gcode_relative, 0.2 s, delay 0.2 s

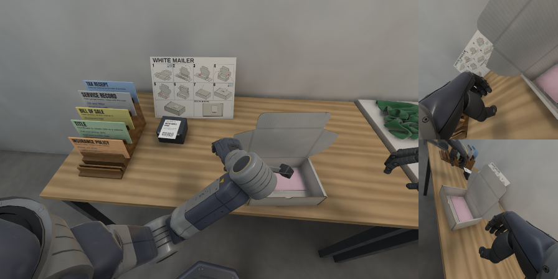R 449 -444 1007, 10 14 -99, 62 77 17, 42, tips 15 19 124, 21 76 125, 4 76 125, -13 76 122, -28 78 109. L 440 26 961, 16 24 -96, -96 -20 -21, 32, tips 15 -23 124, 21 -71 125, 4 -71 125, -12 -71 122, -27 -73 109. Base. Head 11 49. Camera 109 13 1439, 64 13 -75, 20 -98 0

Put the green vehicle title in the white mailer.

T1 G91 G1 X0.0 Y0.0 Z0.0 A0.0 B0.0 C0.0 S42.1
T2 G91 G1 X1.6 Y58.6 Z12.0 A-0.8 B2.0 C0.0 S27.9
T2 M100 (thumb) -0.2 -5.1 -1.0
T2 M100 (index) -0.5 2.4 -0.1
T2 M100 (middle) 0.0 1.5 0.0
T2 M100 (ring) 0.0 1.7 -0.2
T2 M100 (little) -0.3 1.6 0.0
